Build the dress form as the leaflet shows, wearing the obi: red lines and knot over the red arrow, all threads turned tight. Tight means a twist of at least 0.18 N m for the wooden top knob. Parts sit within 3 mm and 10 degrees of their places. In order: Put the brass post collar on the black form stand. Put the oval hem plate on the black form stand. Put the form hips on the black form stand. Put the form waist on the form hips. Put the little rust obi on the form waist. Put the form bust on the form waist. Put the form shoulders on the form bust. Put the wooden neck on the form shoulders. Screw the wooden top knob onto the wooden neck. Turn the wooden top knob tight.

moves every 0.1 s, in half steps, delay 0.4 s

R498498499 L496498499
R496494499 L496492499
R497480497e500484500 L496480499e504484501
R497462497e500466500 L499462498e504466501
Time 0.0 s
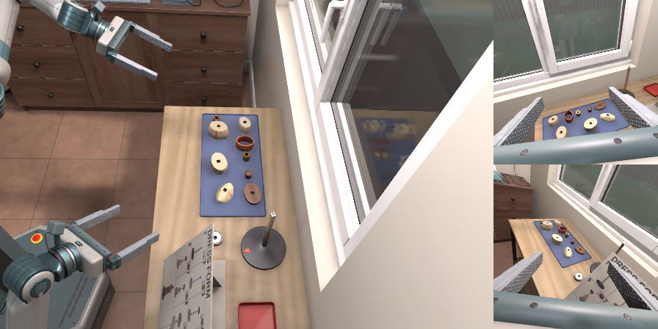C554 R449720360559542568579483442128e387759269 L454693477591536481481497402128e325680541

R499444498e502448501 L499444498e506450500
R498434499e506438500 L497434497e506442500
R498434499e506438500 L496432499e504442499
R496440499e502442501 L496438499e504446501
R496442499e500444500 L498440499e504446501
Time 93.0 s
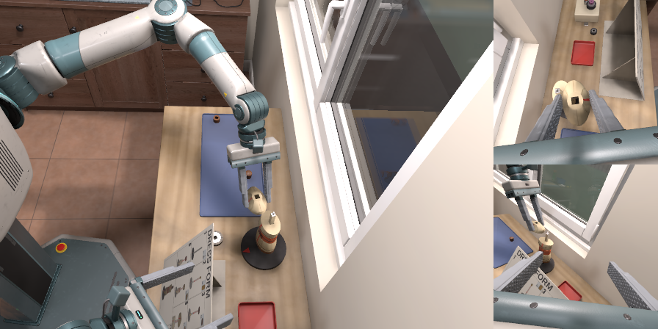C554 R497697311576543549560483422128e410735240 L529729380514587452404499472052e461657475

L513520495
L503530499
L500534500
L499540502
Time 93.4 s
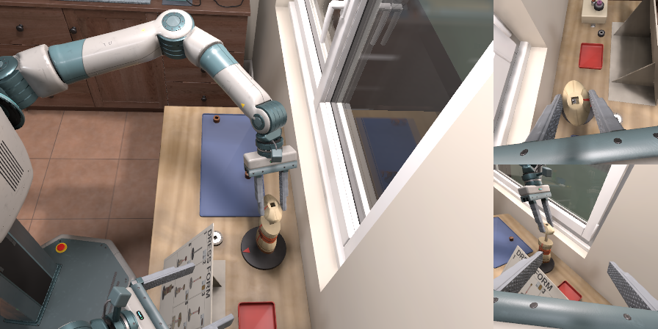C554 R497697311576543549560483422128e410735240 L537731376514587453404500472052e465660466

L497544501e506524492
L497550501e506526490
L497550501
L497546501
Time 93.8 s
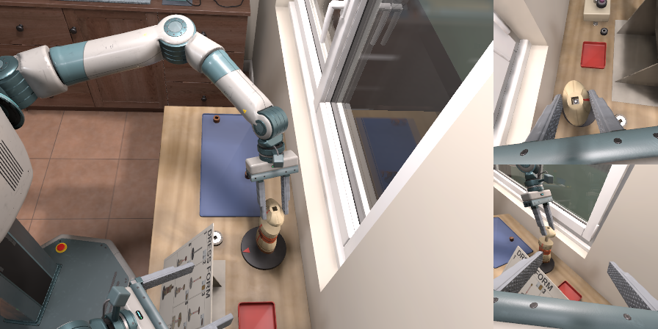C554 R497697311576543549560483422128e410735240 L538736376514587453404500472052e466664465

L497536501
L497522501
hold
hold
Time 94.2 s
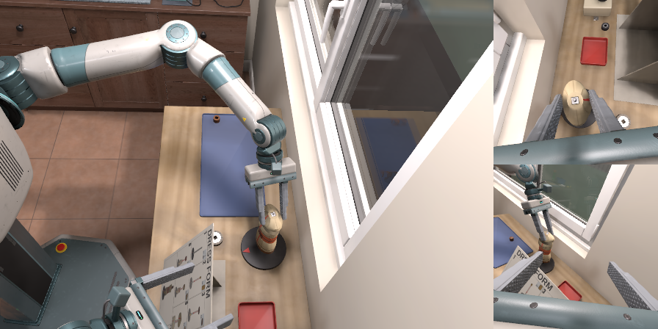C554 R497697311576543549560483422128e410735240 L538746376514587453404500472052e467667465

hold
hold
L499504502500500500517
hold
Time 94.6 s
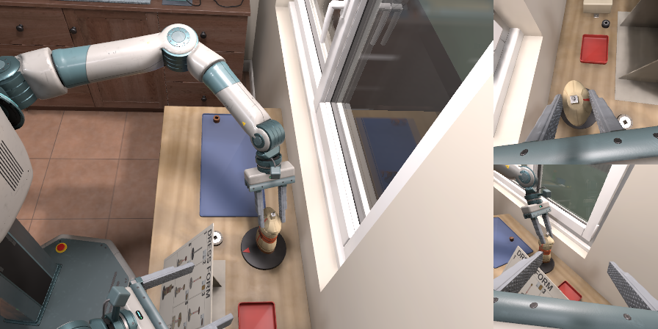C554 R496697311576543549560483422128e410735240 L537747376514587452404500471052e467669464

hold
L497496501
hold
hold
hold
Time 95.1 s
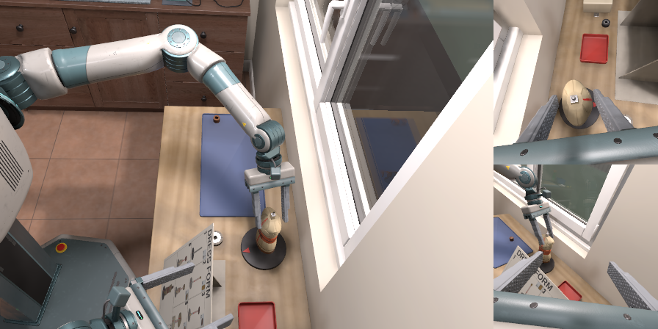C554 R497697311576543549560483422128e410735240 L538748376514587453404500472069e467669464

hold
L494476515
L490454530500498500500
L480444563500490500500
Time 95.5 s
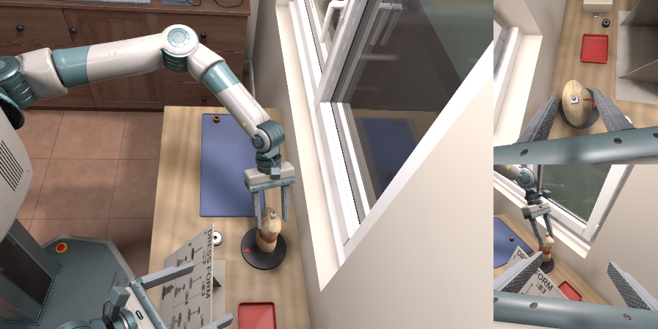C554 R497697311576543549560483422128e410735240 L538748376514587453404500472069e467669464

L469452591500480500496
L463482617500468500500
L459508626500460500495e445470603
L457528630500456500500e438478602
L457536631499454502500e436484597
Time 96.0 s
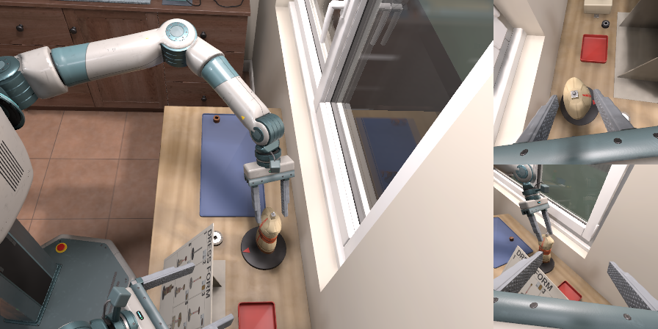C554 R497697311576543549560483422128e410735240 L535741384516587453406500467068e463664473

L456538633499454502500e434490592
L456538633497454501495e434500587
L454538632500454500500e428522591
L454538632500454500500
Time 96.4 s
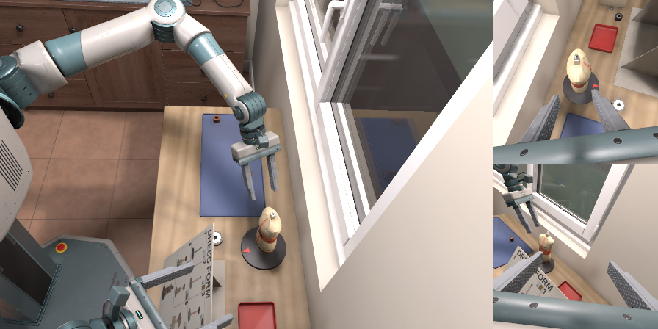C554 R497697311576543549560483422128e410735240 L530743401526587458414501449063e453659490

L456538633500454500500
L456538633500452500495
L456538633500452500500
L454538632500452500500
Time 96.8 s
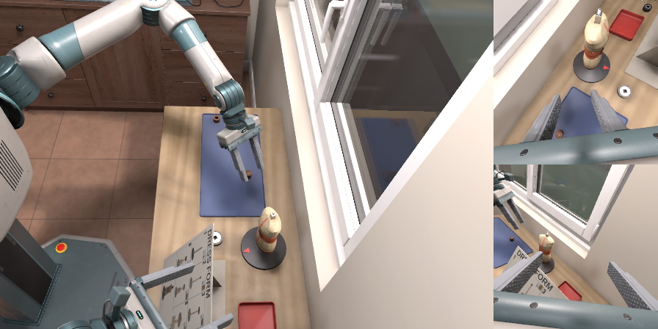C554 R497697311576543549560483422128e410735240 L523749423536587465430500429058e441661505

L456538633500454500500
L455538635500454500495
L455538635501454498500
L453538634501452498500
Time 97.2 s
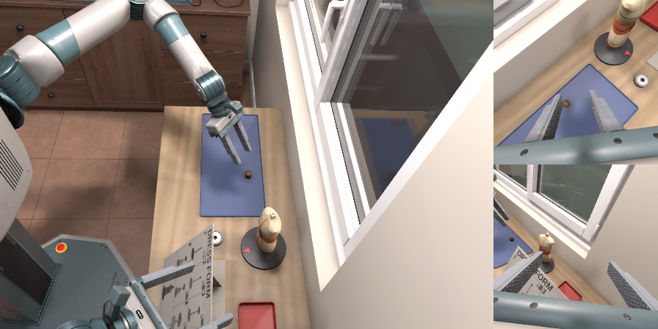C554 R497697311576543549560483422128e410735240 L515757447545586477454500411053e427667517

L451538634501452498500
L453538634500452500496
L451538635500452500500
L452538636500452500497
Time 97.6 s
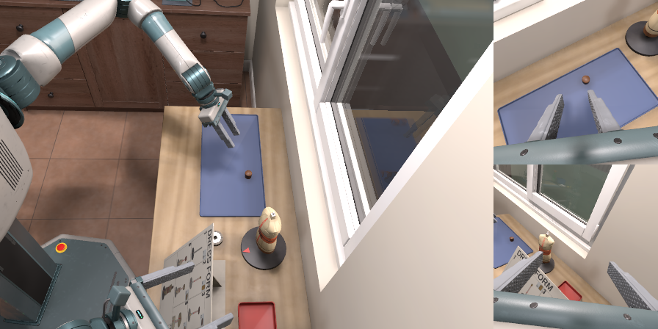C554 R497697311576543549560483422128e410735240 L507763469550586489478500402048e412673526

L451538635501454498500
L452536632503454499500
L458530612503460499500
L466522588502468501500
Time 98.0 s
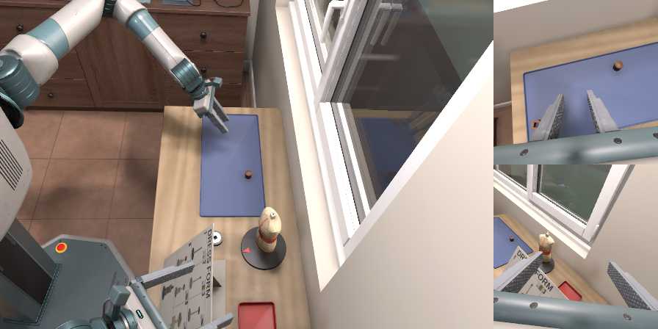C554 R497697312576543549560483422128e410735240 L500770490551586502505499400041e400678532

L478514554500480500500
L489506528
hold
hold
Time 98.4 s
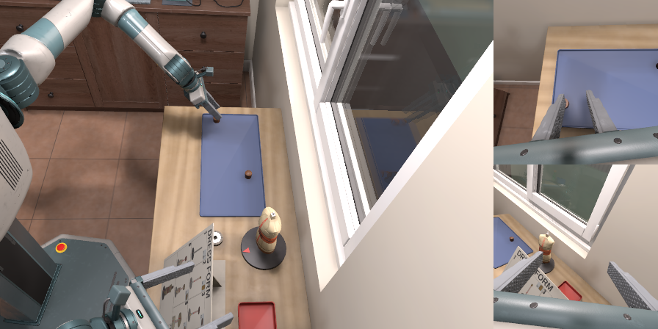C554 R497697312576543549560483422128e410735240 L492775509549586514528500404041e391680534

hold
hold
hold
L497496497
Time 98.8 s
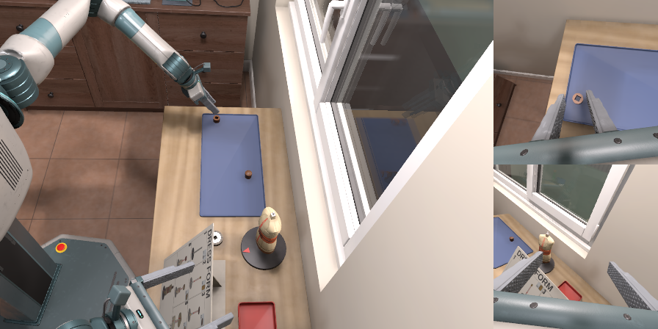C554 R497697312576543549560483422128e410735240 L491776513549586516532499405041e389680534

hold
hold
L499496497
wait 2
L511514500
L523532503
L523556503
L514568503
L502568501
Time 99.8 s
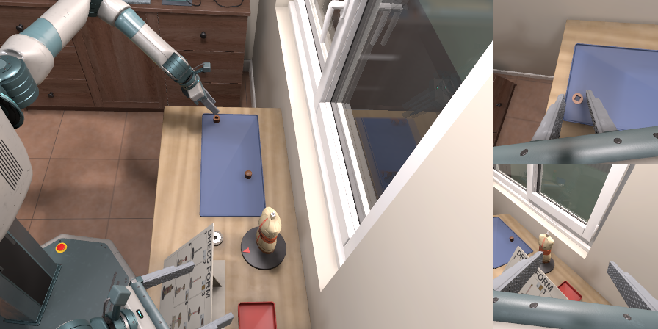C554 R497697312576543549560483422128e410735240 L492777513549586516532499405041e390680534

L498556499501500498500
L496536498
hold
hold
